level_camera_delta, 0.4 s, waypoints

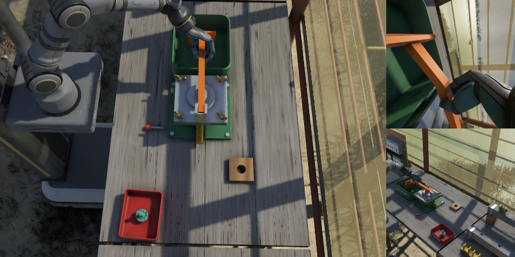R 29 1069 708, -1 84 -55, 100 0 -2, 15, tips 14 24 104, 19 51 106, 3 52 105. Base. Camera 1224, 0 92 39, 100 0 0

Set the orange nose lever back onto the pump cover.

R501503498500500500487t500499500i501500500m500501500 B500500500
